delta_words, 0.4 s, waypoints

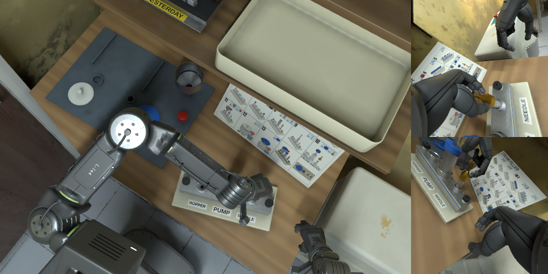R 334 1124 87, 0 100 0, -4 0 100, 33, tips 13 17 104, 20 62 105, 5 62 105, -8 34 55, -18 32 50. L 205 1094 210, -2 100 2, -94 -1 -35, 20, tips 13 -21 104, 20 -53 105, 5 -55 105, -8 -34 53, -18 -33 48. Base. Camera 1251, 5 94 33, 100 -5 0

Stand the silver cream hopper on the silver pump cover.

R down 1 open 1t501500500i500500500m500499499r500500500l500500500 L left 8 up 65 away 13 tipnear 1 ccw 3 tipright 3 open 9t500503500i500493500m500495500r500500502l500500502
